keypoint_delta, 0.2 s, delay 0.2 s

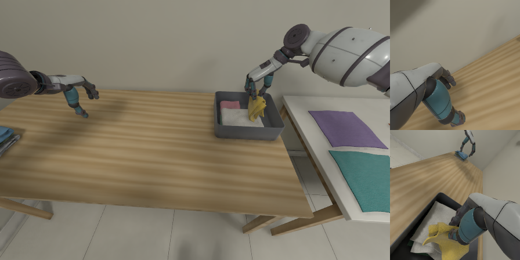R 288 421 591, 9 100 1, -99 9 5, 5, tips 22 37 154, 32 61 155, 7 63 156. L -430 380 472, 0 99 14, 2 14 -99, 80, tips 21 -8 153, 30 -108 154, 6 -108 154. Base. Head 0 49. Camera 1395, 0 75 66, 100 0 0

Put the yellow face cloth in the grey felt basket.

R487514500489502500498501500t503535488i497482491m500488493 L500500500500500505500501496t500499500i500500500 B500500500
